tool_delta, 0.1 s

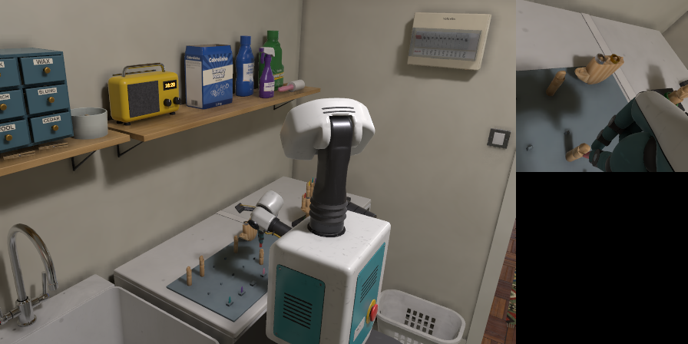R 35 783 1372, -2 100 0, -6 0 100, 0, tips 15 42 124, 17 53 126, 6 45 63, -10 42 56, -22 42 51. Base. Camera 1761, 1 35 94, 100 -3 0

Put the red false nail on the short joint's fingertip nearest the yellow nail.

R496513511500499512500t501508497i501492497m500500500r499501499l501499501 B500500500
